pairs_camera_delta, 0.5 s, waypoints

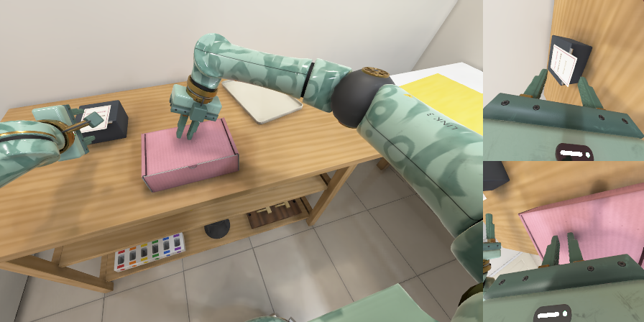R -152 -73 541, -45 66 60, 85 9 53, 17. L -409 -91 524, -25 -32 91, 13 92 36, 60. Base. Camera 465, 0 -63 -78

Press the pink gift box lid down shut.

R: position x=+1 y=+2 z=+2 rotation rx=+0.1 ry=+0.4 rz=+0.0 grip=+1 | L: position x=-4 y=+1 z=+1 rotation rx=+0.3 ry=+0.0 rz=-0.1 | base forward=+0 left=+0 turn_left=+0.0
